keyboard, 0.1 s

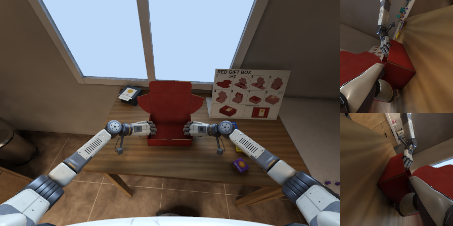R 115 692 435, -26 85 45, -96 -29 -2, 12, tips 11 35 124, 20 63 123, 4 61 124, -13 63 121, -28 65 110. L -114 692 438, 27 85 45, -96 29 3, 11, tips 9 -35 124, 20 -64 123, 4 -60 123, -12 -63 121, -28 -68 109. Base. Head 0 50. Camera 709, 0 76 65, 100 0 0

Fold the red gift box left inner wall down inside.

R> d1 r14 s1 z37 thumb 2 -18 0 index 0 18 -1 middle 0 13 0 ring 0 9 0 little -1 12 0 L> a2 r14 z10 thumb 2 3 0 index 0 -4 1 middle 0 -1 0
